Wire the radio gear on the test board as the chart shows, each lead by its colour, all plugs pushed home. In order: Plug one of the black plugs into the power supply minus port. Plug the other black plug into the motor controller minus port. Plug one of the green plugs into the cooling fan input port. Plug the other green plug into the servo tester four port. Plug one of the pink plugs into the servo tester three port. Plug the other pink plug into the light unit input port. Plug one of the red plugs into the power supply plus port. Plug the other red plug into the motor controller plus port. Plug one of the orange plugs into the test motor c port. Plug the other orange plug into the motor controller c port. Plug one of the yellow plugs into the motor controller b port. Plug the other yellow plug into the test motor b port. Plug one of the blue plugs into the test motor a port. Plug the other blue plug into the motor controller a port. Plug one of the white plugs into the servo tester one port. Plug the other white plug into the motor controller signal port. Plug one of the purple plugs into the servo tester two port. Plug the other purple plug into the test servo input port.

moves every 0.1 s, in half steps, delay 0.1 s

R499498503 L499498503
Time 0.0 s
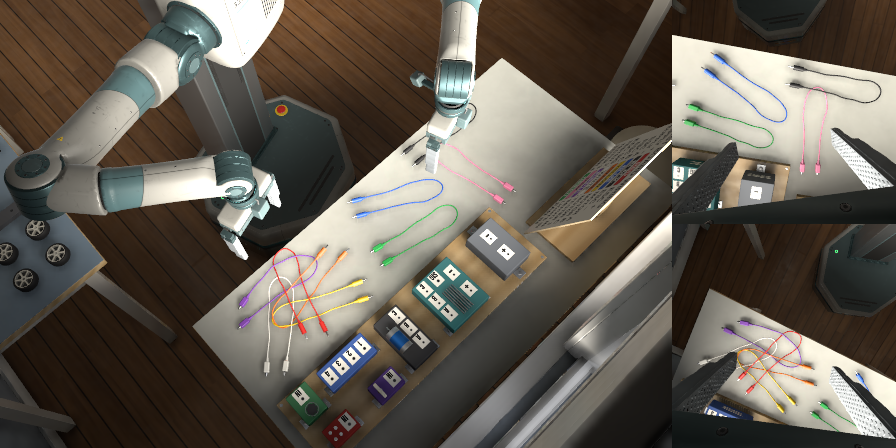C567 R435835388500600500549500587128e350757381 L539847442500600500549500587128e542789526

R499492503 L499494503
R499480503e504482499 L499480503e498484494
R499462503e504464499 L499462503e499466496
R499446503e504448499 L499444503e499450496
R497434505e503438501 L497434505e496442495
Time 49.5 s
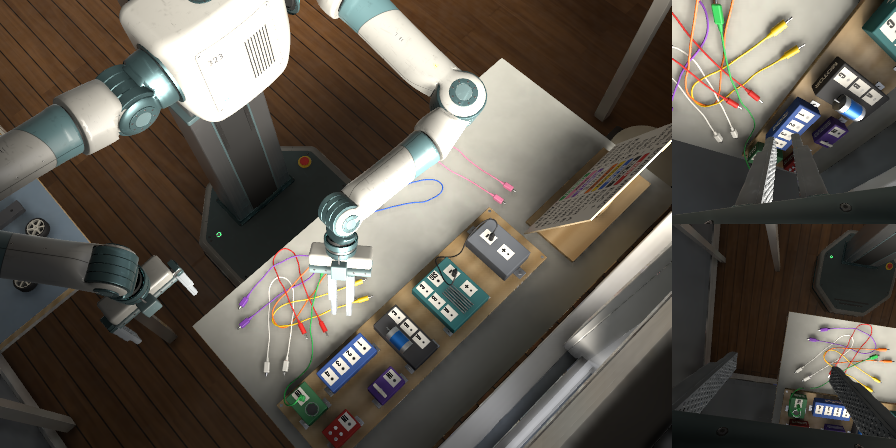C567 R394812335500600500573500568128e312734355 L480860351496587452600500491022e542795441

L589482639517476501500e571478586
L589482639517476501500e569478593
L589484639517476501500e567476598
L589484639515476501500e563476605
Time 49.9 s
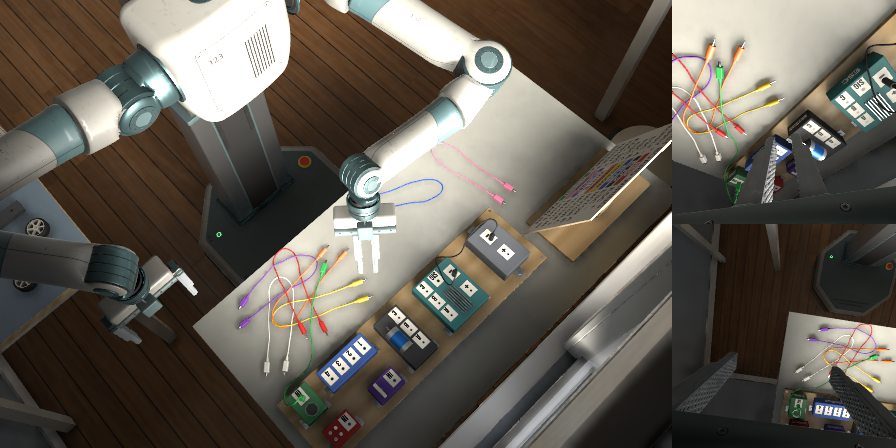C567 R394812335500600500573500568128e312734355 L495857374502591459600500505022e555791456

L589486639515476501500e559476611
L589484639515476501500e554474617
L589486639516476503500e548474623
L589486639516476503500e542474630
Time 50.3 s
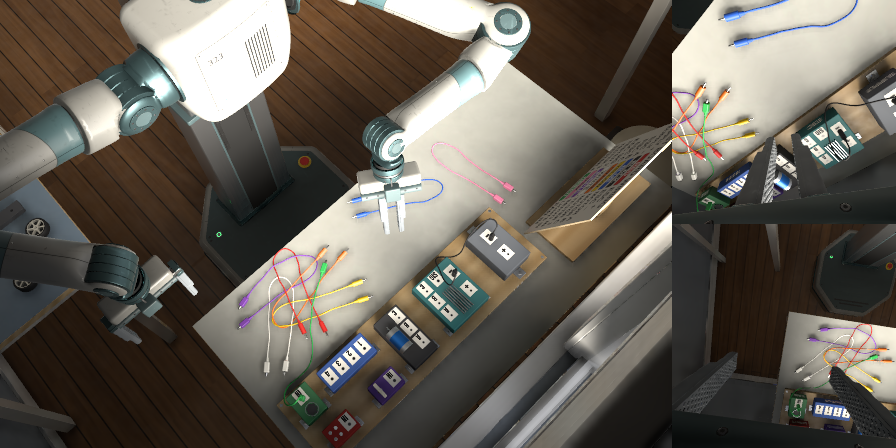C567 R394812335500600500573500568128e312734355 L510854396506594467598500519022e566787475

L589488639516476503500e535472636
L589488639516476503500
L589488639516476505500
L589488639515476506500
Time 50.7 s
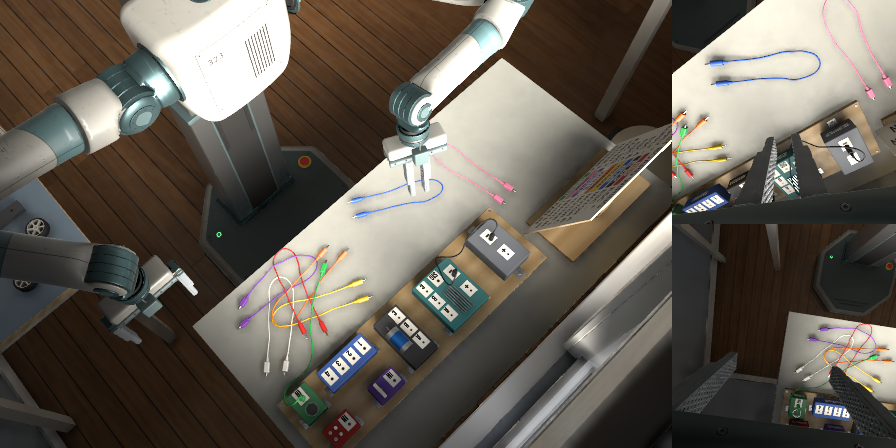C567 R394812335500600500573500568128e312734355 L525852419508597476595500532022e572783499

L589488639515476506500
L589490639515476506500
L589490639515476506500e481468650
L588490637513476506500
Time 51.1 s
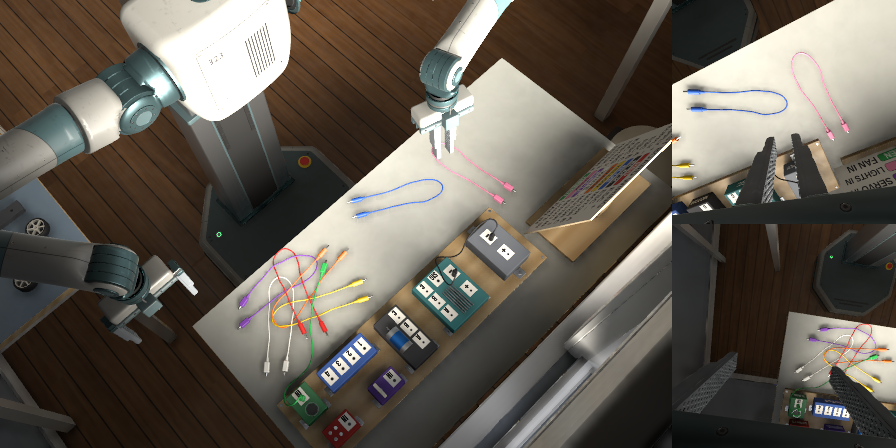C567 R394812335500600500573500568128e312734355 L540851443507599485589500545022e573779526

L588488637513476506500
L586490638513476508500
L586490636513476508500
L581492629511478509500
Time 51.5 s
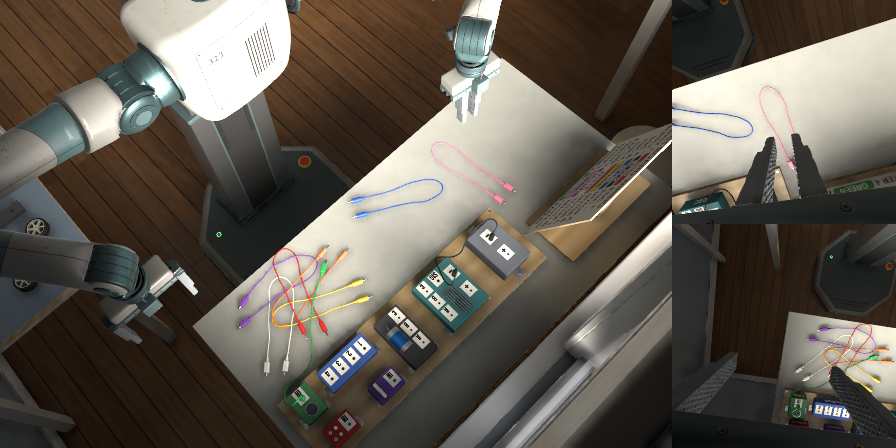C567 R394812335500600500573500568128e312734355 L556849466504600493582500557022e567774551

L575492616511480507500
L559492592508484506500
L541494566507488502500
L524496538504494501500
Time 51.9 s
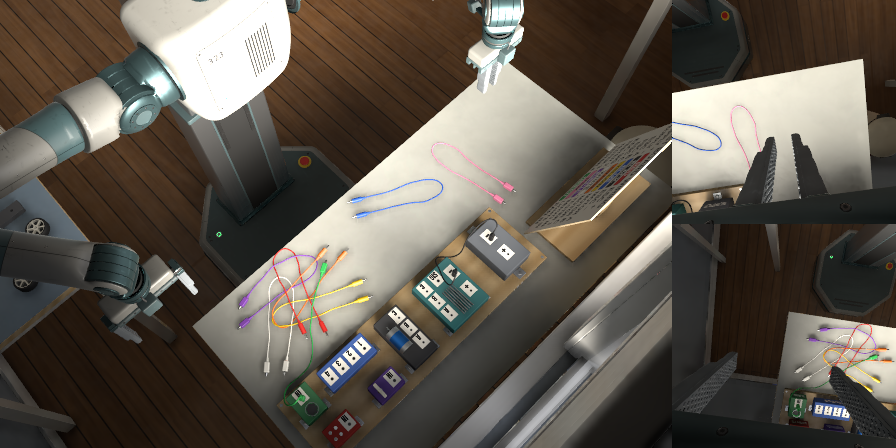C567 R394812335500600500573500568128e312734355 L568848484500600499575501566022e559771568

hold
hold
L499498503
hold
hold
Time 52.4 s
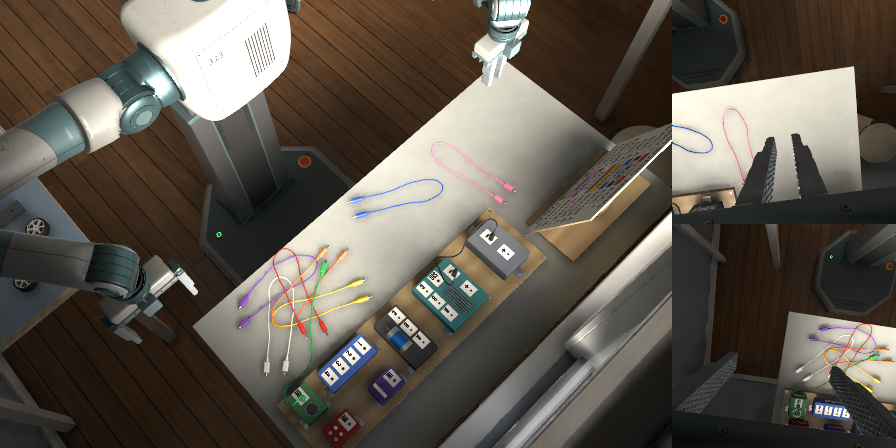C567 R394812335500600500573500568128e312734355 L570848488500600500574500568022e557771571

hold
hold
L497500499
hold
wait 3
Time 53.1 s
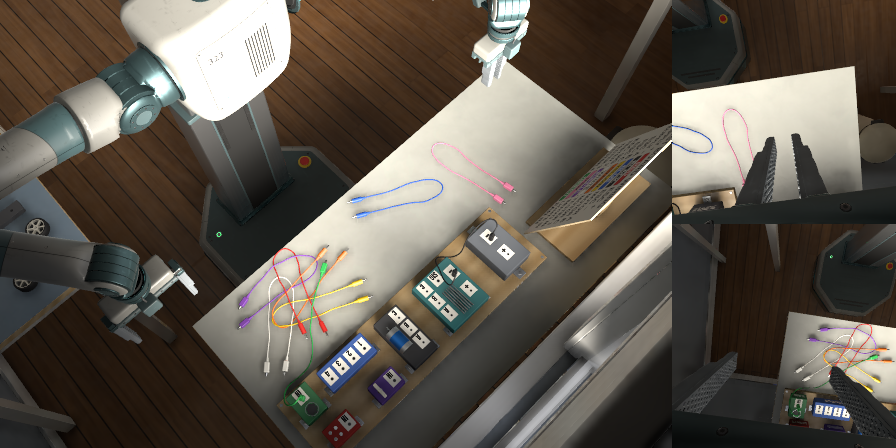C567 R394812335500600500573500568128e312734355 L570848487500600500574500568022e557771571

R497500503
R497504503502504499500
R495508504503506497500
R494512502505510496500e492516501
R493518504506514494500e489518504
R494524506508518493500e487520504
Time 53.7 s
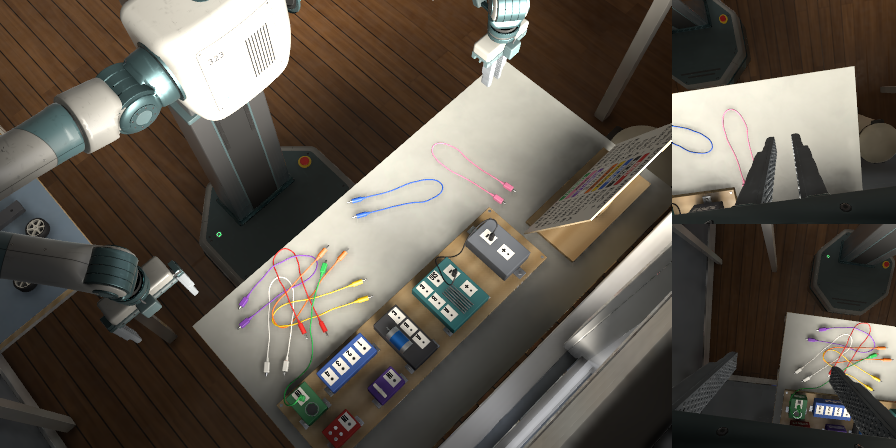C567 R394813336501600502575498566128e311736355 L570848487500600500574500567022e557771571

R494530508510522492500e482530504
R497534509511524490500e480538504
R500540513513528489500e480546503
R503546516515530489500e483556499
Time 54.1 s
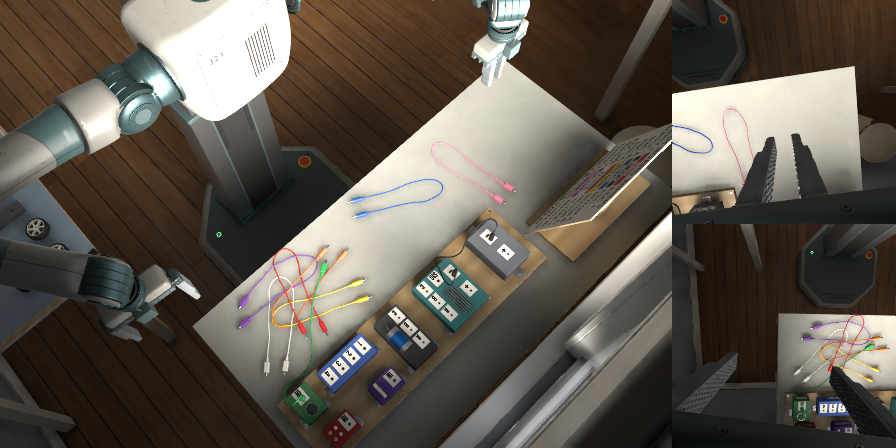C567 R394818337507600507583491556128e308741356 L570848487500600500574500568022e557771571

R507552521520532489500e481560500
R515556525521532489500e488568496
R520558529523532488500e492574494
R530560532524532490500e495578491
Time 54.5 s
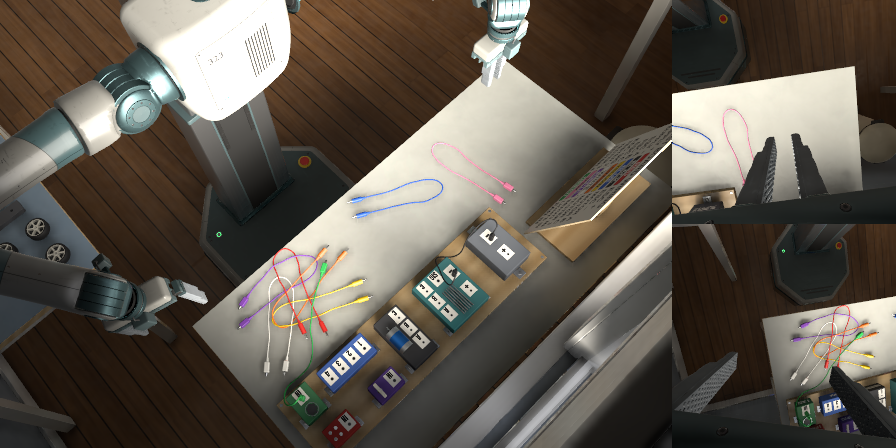C567 R395827339515598516590480538128e305750356 L570848487500600500574500568022e557771571

R537562536527532491500e502582487
R546564542528530490500e509584482
R555562545529530492500e515588482
R561560549530528494500e522586478
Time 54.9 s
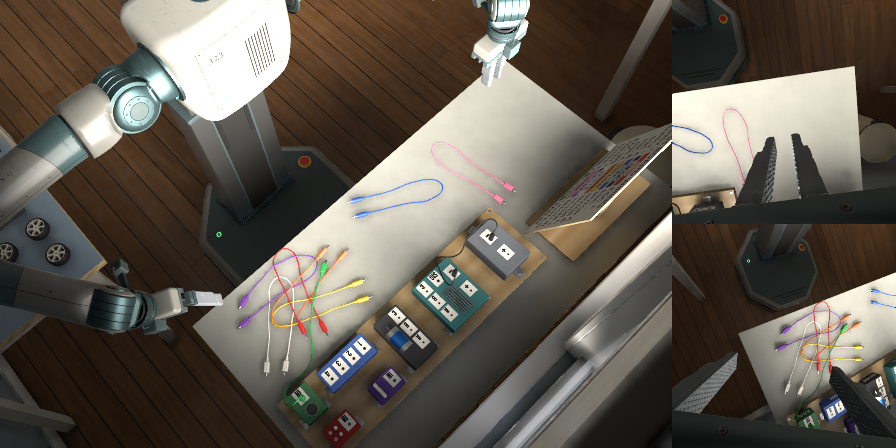C567 R401838345525593527594470516128e304763354 L570848487500600500574500568022e557771571

R566558552530526496500e532582475
R571554554531522498500e542572469
R572550558530520501500e552564466
R573546560528518503500e556556464
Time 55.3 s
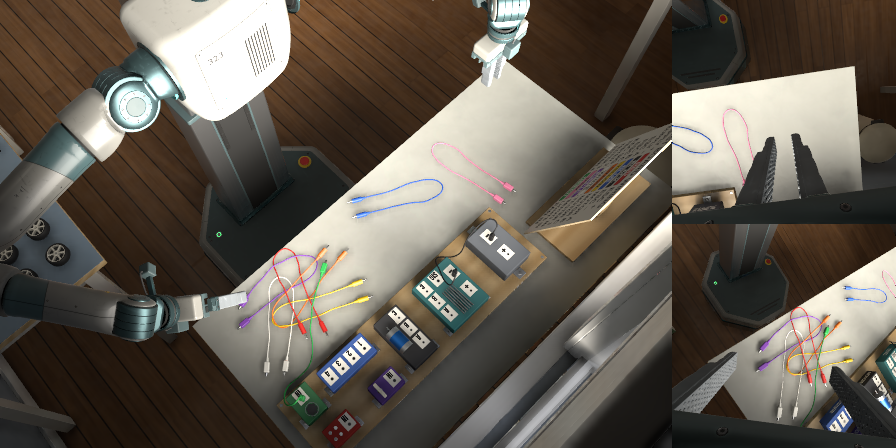C567 R412848353532586539594467495128e309777350 L570848487500600500574500568022e557771571

R572542562527516506500e560554465
R570540563525512506500e564546464
R567536560522510509500e568538462
R560532558520510510500e570528464
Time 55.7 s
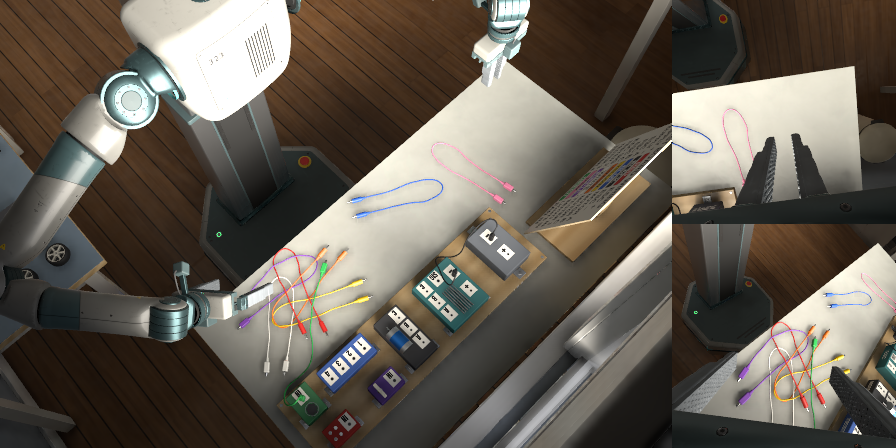C567 R425856364534580550594471481128e319787344 L570848487500600500574500568022e557771571

R554528554517508513500e573524465
R547526552515508514500e569512466
R541524547511506515500e569510468
R535524541509504514500e566500469
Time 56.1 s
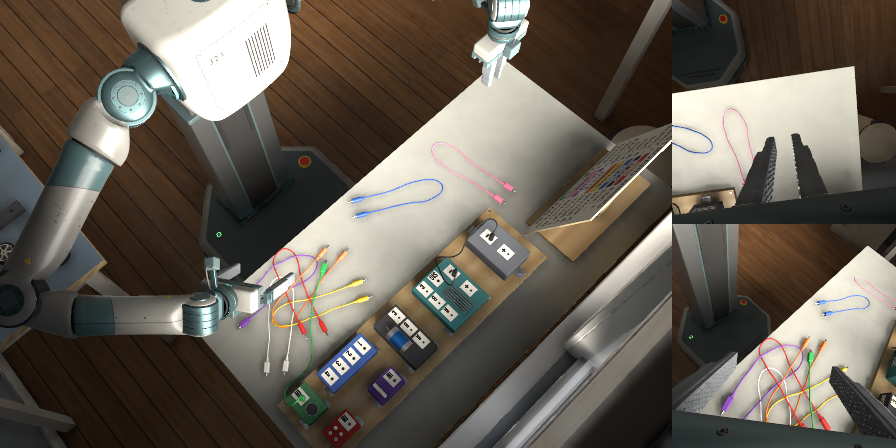C567 R435862373531576557595481473128e331791338 L570848487500600500574500568022e557771571

R529520535507504515500e563498473
R523518530507504515500e557496476
R517516526504504513500e550490479
R513514521504502511500e545492483
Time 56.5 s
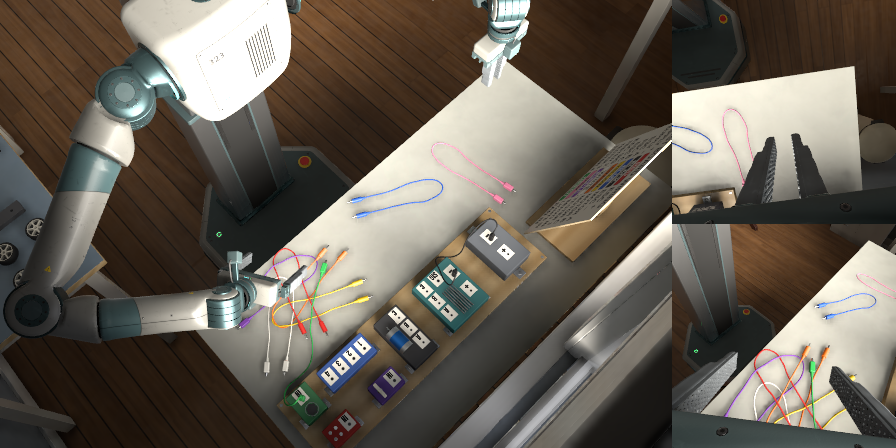C567 R441866379526576560595491470128e341791333 L570848487500600500574500568022e557771571

R508512516501502510500e539488485
R506510513501502508500e532494489
R503506509500502506500e527492491
R502504506
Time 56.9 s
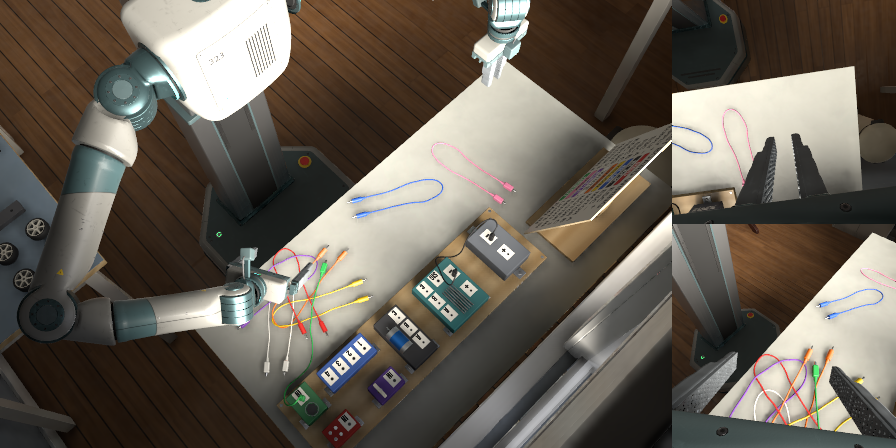C567 R443868382522576561595498469128e348789331 L570848487500600500574500568022e557771571

hold
R499500503501500502500
hold
hold
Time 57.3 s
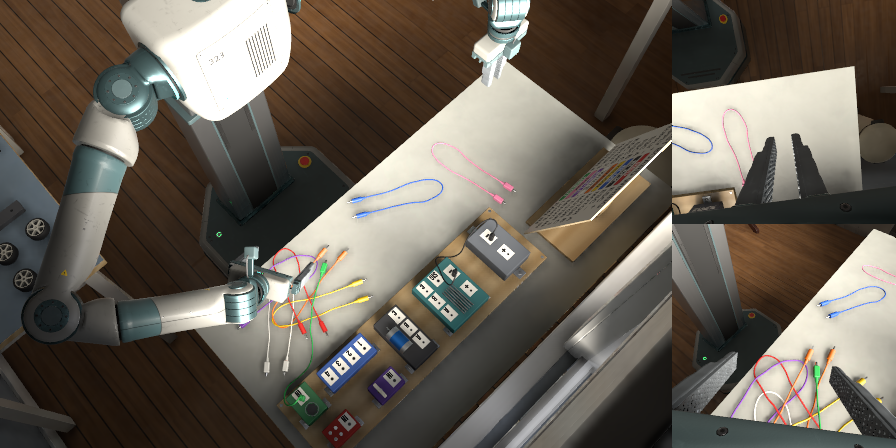C567 R443869383521576561595500468128e350788330 L570848487500600500574500568022e557771571

hold
hold
hold
R496498501
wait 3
R511502488506500498460
R525510473513500496460
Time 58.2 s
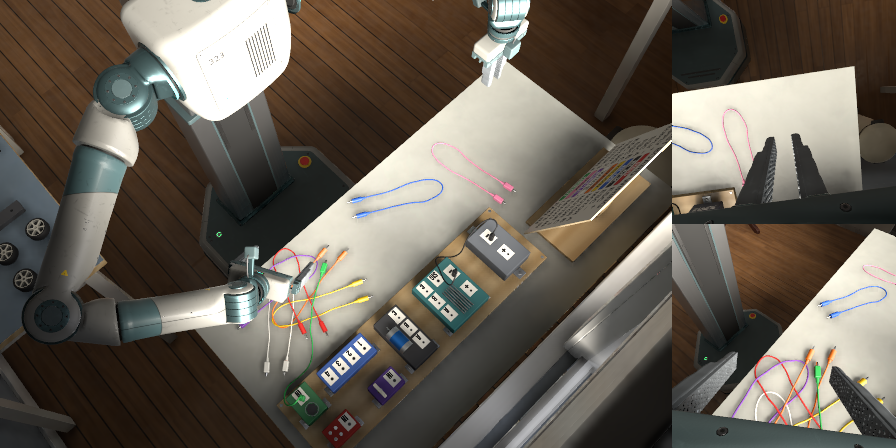C567 R443869383520576561595500468128e350788330 L570848487500600500574500568022e557771571

R547526451523500492460
R563542437530500488460
R569560443530500488460
R562572458526502489475
